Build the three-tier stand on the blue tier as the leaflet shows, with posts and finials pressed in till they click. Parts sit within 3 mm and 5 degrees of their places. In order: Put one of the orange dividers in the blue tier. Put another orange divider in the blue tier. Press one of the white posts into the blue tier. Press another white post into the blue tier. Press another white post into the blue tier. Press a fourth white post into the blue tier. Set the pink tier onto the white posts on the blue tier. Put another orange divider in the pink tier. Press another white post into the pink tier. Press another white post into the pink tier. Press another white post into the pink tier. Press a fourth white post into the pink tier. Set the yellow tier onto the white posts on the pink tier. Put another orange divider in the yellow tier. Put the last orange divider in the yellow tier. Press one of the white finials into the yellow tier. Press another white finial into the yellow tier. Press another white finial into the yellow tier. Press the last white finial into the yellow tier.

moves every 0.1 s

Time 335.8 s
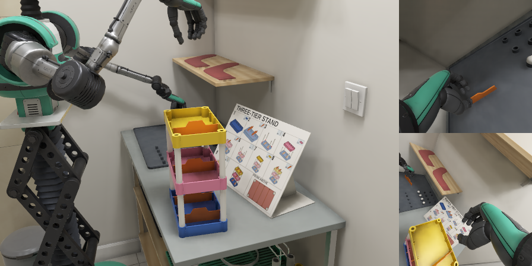C520 R487532531510599511566485573030t515525624i521569625m504569625r488570622l472572609e424550475 L467652725500600500410500456017t515469624i523437625m506437625r490459566l478461560e370569697

L499517499
L499521499
L500519499
L500514500
L500507500
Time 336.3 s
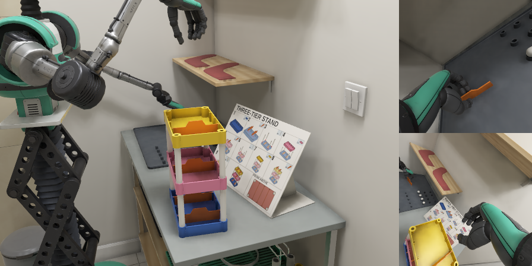C520 R487532531510599511566485573030t515525624i521569625m504569625r488570622l472572609e424550475 L467661725500600500410500456017t515469624i523437625m506437625r490459566l478461560e373573693

hold
hold
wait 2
Lt500497500i500504500m500505500
hold
Lt500497500i500504500m500505500
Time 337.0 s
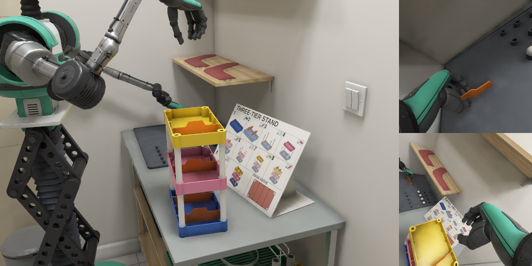C520 R487532531510599511566485573030t515525624i521569625m504569625r488570622l472572609e424550475 L467662725500600500410500456011t515467624i523440625m506442625r490459566l478461560e373574693

Lt500497500i500505500m500505500
Lm500505500
Lt500497500i500505500m500505500
Lt500497501i500505500m500504500
Lt500497500i500505500m500503500
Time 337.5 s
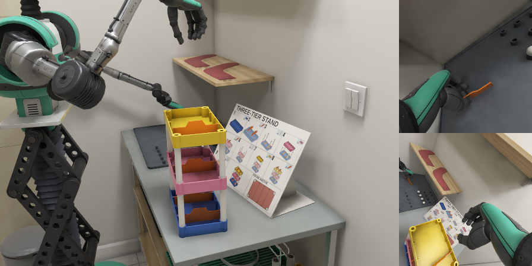C520 R487532531510599511566485573030t515525624i521569625m504569625r488570622l472572609e424550475 L467661725500600500410500456002t515464624i524446626m507447626r490459566l478461560e373574693

Lt500499499i500501499m500501499
Lt500494498i499501499m499503498r500500498l501500499
Lt501490496i499502498m499504497r500500497l501500497
Lt501491497
Li499505498m500505498r500500497l501500497
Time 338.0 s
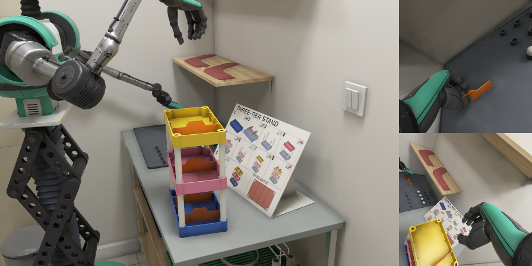C520 R487532531510599511566485573030t515525624i521569625m504569625r488570622l472572609e424550475 L467662725500600500410500456000t515462623i523447625m506448625r490460563l479461557e373574693

Lr500500497l501499497
hold
Li499504499r500500497l500500498
Ll500500498
L500498500r500499497l500500498
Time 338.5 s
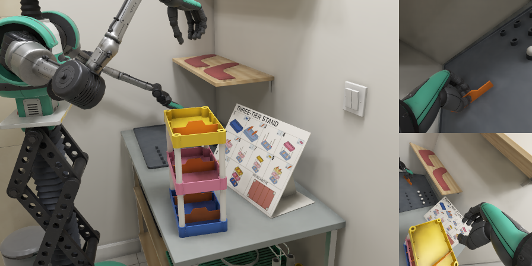C520 R487532531510599511566485573030t515525624i521569625m504569625r488570622l472572609e424550475 L467662725500600500410500456000t515462624i523447625m506449625r490460559l479460553e373574693

L500496500
L500492501
L501486501r499499498l500499499
L501480501
L500475499
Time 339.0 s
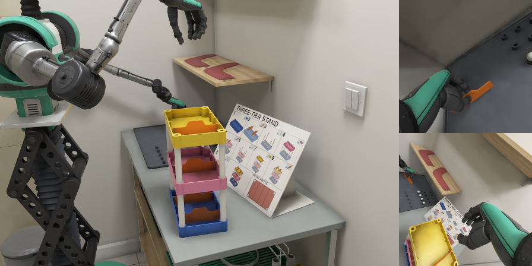C520 R487532531510599511566485573030t515525624i521569625m504569625r488570622l472572609e424550475 L467656725500600500410500456000t515462624i523447625m506449625r490458557l479459552e371571695

L498473494499502500500
L497471484499506500500r500499499l500499499
L495471471500511499500
L493473460500516499500
L491475452499519500500
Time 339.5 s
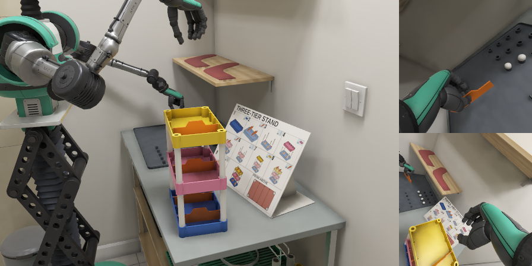C520 R487532531510599511566485573030t515525624i521569625m504569625r488570622l472572609e424550475 L464641712501600500404501472000t515462624i523447625m506449625r490457556l478458550e363562701

L491475449499520500500
L491476448499520500500
L490478448499520500500
L490482448498520500500
L490487447498520500500
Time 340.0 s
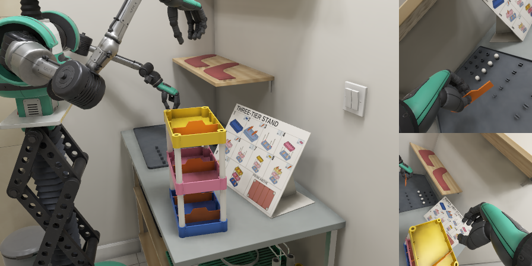C520 R487532531510599511566485573030t515525624i521569625m504569625r488570622l472572609e424550475 L460631688502600499400502503000t515462624i523447625m506449625r490457556l478458550e358552704

L490492447499521499500
L490494447499521499500
L490496447499520499500t499492498
L491496448499520500500
L492497457499517500500e507507498
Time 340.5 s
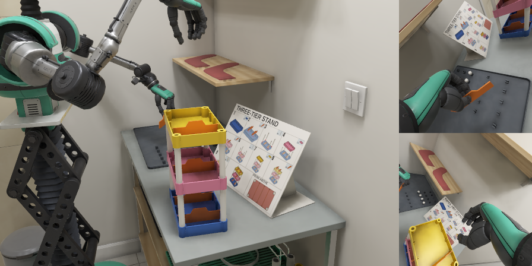C520 R487532531510599511566485573030t515525624i521569625m504569625r488570622l472572609e424550475 L455628658502600498409503541000t515462624i523448625m506449625r490457556l478458550e359554704

L494497468499512500500
L496498482499507500500
L499499492
hold
L500500500
hold
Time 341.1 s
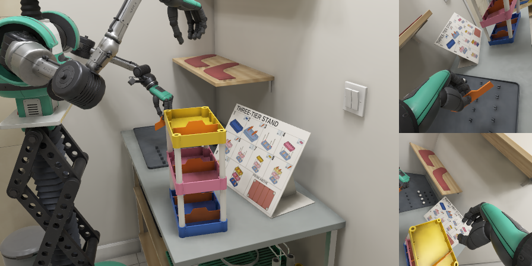C520 R487532531510599511566485573030t515525624i521569625m504569625r488570622l472572609e424550475 L454627652502600496412503548000t515462624i523447625m506449625r490457556l478458550e361556703

B501497500
B503487500
B506474500
B509461500
B512451500
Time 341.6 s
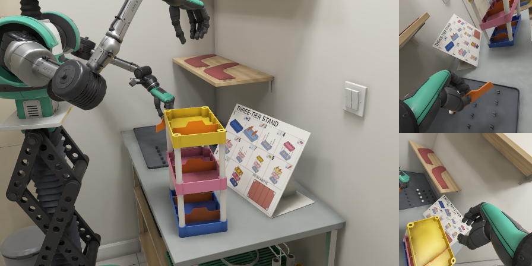C520 R490531524511599510566485573030t515525624i521569625m504569625r488570622l472572609e427550466 L456628644502600496412504548000t515462624i523447625m506449625r490457556l478458550e364555694

B513443500
B514441500
B513444500
B512450500
B509459500
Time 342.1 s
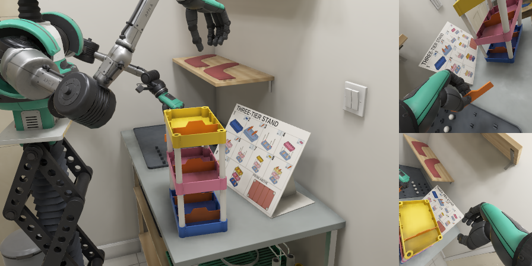C520 R501532494510599512566485573030t515525624i521569625m504569625r488570622l472572609e437550439 L468627615502600497412503548000t515462624i523447625m506449625r490457556l478458550e374556667

B507471501
B504486500
hold
hold
hold
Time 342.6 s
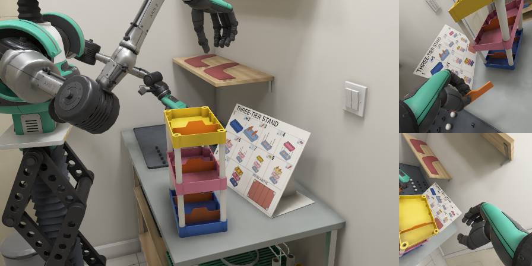C520 R504532488510599511566485573030t515525624i521569625m504569625r488570622l472572609e440550431 L470627608502600496412503548000t515462624i523447625m506449625r490457556l478458550e377556660

hold
Lt501491497i500503499
hold
hold
hold
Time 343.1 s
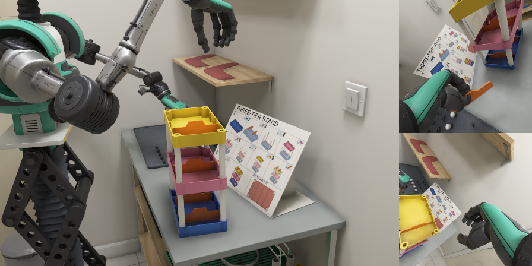C520 R504532487510599511566485573030t515525624i521569625m504569625r488570622l472572609e440550431 L470627608502600497412503548000t515462624i524447625m506449625r490457556l478458550e377556660

hold
hold
L501493496500502500500
L502484490500504500500
L504472484500506500500
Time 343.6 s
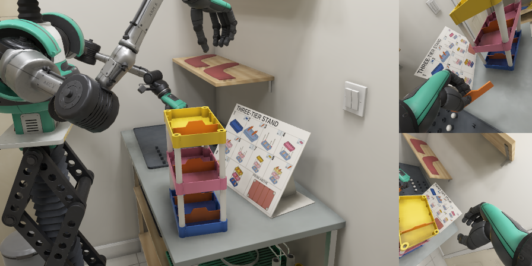C520 R504532488510599511566485573030t515525624i521569625m504569625r488570622l472572609e440550432 L470625607502600496414503550000t515462624i524447625m506449625r490457556l478458550e378555660

L504462479500509500500
L505456476499511499500
L505453474499511499500
L505452473499511500500
L506452473500511500500
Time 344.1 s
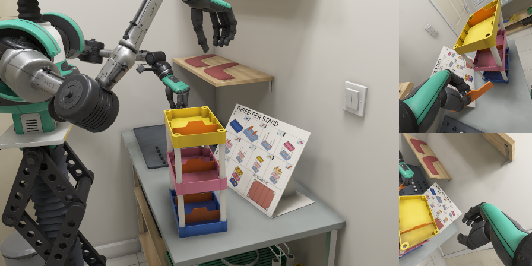C520 R504531488510599511566485573030t515525624i521569625m504569625r488570622l472572609e440550432 L473603595502600495424505565000t515462624i524447625m506449625r490457556l478458550e384556659

L506453473499512500500
L506453473499512500500
L506453474499512500500
L506454473499511500500
L506461471499512499500
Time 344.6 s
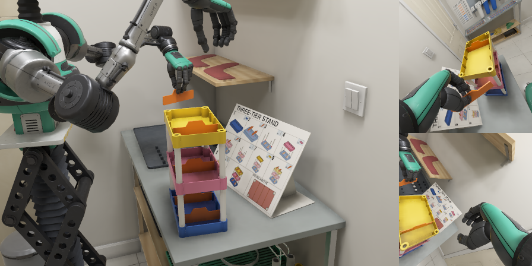C520 R504532488510599511566485573030t515525624i521569625m504569625r488570622l472572609e440550432 L476579581502600494439506579000t515462624i524447625m506449625r490457556l478458550e400558653

L506472467500514499500
L507487463500516499500
L509499459499518500500
L509508457499518500500
L509510457499518499500
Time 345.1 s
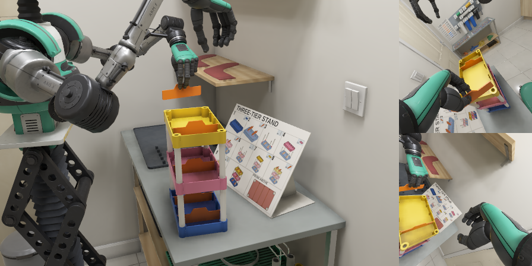C520 R504532488510599511566485573030t515525624i521569625m504569625r488570622l472572609e440550432 L480573562500600493464506593000t515462624i524447625m506449625r490457556l478458550e418561640

L509510458499518498500
L508508461499517499500
L506506470499513499500e518499477
L504504480499508499500
L502502491
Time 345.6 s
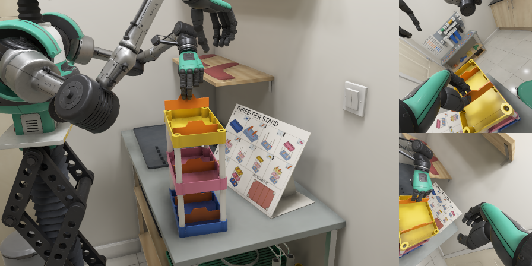C520 R504532487510599511566485573030t515525624i521569625m504569625r488570622l472572609e440550432 L484577546500600492488507599000t515462624i524447625m506449625r490457556l478458550e429562627

hold
hold
hold
hold
hold
hold
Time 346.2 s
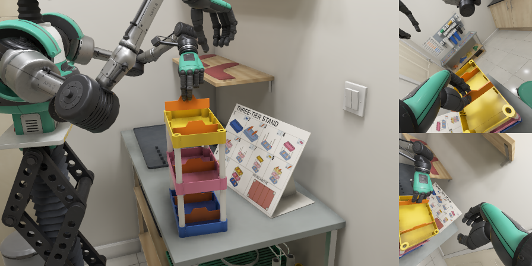C520 R504532488510599511566485573030t515525624i521569625m504569625r488570622l472572609e440550432 L485577544501600492489508599000t515462624i524447625m506449625r490457556l478458550e430562626

L500500500500500498500
L500501500501500496500
L500501500501500495500
L500501500501500495500
L501503501500500496500
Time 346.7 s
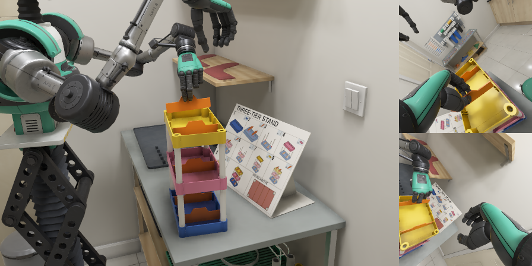C520 R504532488510599511566485573030t515525624i521569625m504569625r488570622l472572609e440550432 L485578544507600493489507599000t515462624i524447625m506449625r490457556l478458550e429563627

L501506500500500498500
L500507500
L499506500
L498504500
L497503500
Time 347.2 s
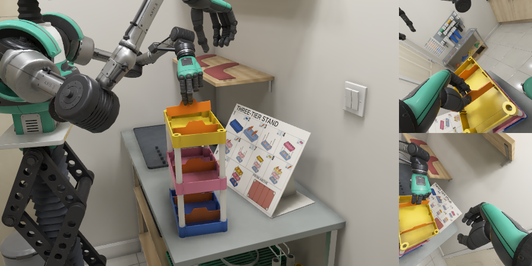C520 R504532488510599511566485573030t515525624i521569625m504569625r488570622l472572609e440550432 L485581544509599493490508599000t515462624i524447625m506449625r490457556l478458550e428564628

L498503500500500501500
L499504500500500502500
L500505500500500503500
L501505500499500503500
L502505500499500503500
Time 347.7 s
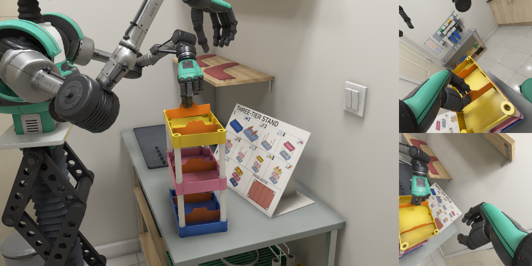C520 R504532488510599511566485573030t515525624i521569625m504569625r488570622l472572609e440550432 L485583544505600492489508599000t515462624i524447625m506449625r490457556l478458550e428565628

L502506500499500503500
L501509500500500503500
L501511500
L501512501
L500510501
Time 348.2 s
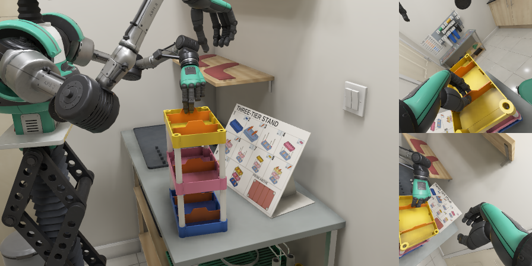C520 R504532488510599511566485573030t515525624i521569625m504569625r488570622l472572609e440550432 L485589544501600492489508599000t515462624i524447625m506449625r490457556l478458550e427567627

L500506500
L500502500
hold
hold
hold
L500500500t500496498i499502499m500502499
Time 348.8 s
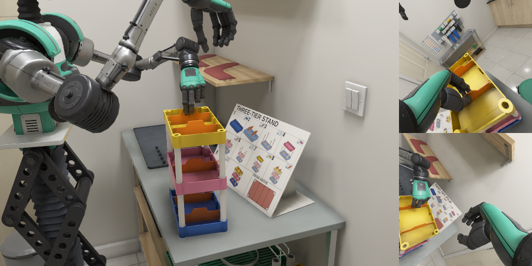C520 R504532488510599511566485573030t515525624i521569625m504569625r488570622l472572609e440550432 L485589545501600492489508599000t515462624i524447625m506449625r490457556l478458550e427567627

Lt500501500i500501500m500501500
L500499500i500499500m500499500
Lt500501500i500498500m500498500
Lt500502500i500497500m500497500
Lt500503500i500497500m500497500
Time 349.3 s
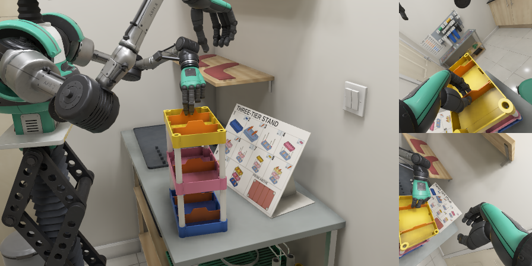C520 R504532488510599511566485573030t515525624i521569625m504569625r488570622l472572609e440550432 L485589545501600492489508599003t515464624i524445625m507447625r490457556l478458550e427567627

Lt500506500i500492500m500491500r500500503l500501503
Lt500504500r500501503
Lr500502507l501502506
L499500499r500501504l500501503
hold
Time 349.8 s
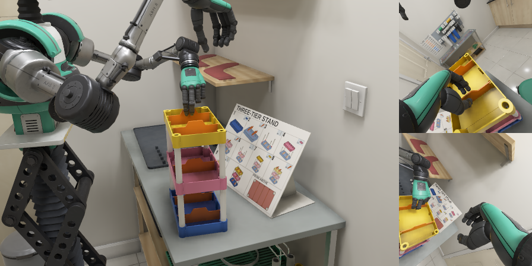C520 R504532488510599511566485573030t515525624i521569625m504569625r488570622l472572609e440550432 L485589544501600492489508599016t515469624i524437625m507438625r490459562l478460556e427567627

Lr500500502l500500502
hold
Lr500500502
L500498500r500500502l501500502
L500495501r500500502
L500489501t500506500i500494500m500493500
L500481502t500509500i500491500m500490500r500501501
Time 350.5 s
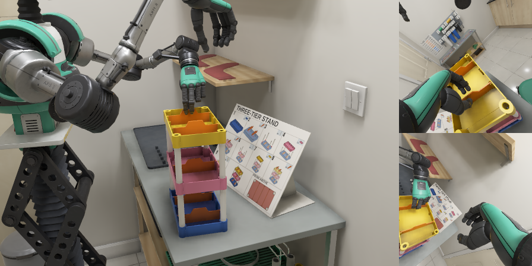C520 R504532488510599511566485573030t515525624i521569625m504569625r488570622l472572609e440550432 L485588544502600492489508599017t515469624i524437625m507437625r490459565l479460559e427567627

L497478507500499500500
L491480516501496499500
L484487529502493498500
L478496540503490498500
L474502547503488498500e459495543
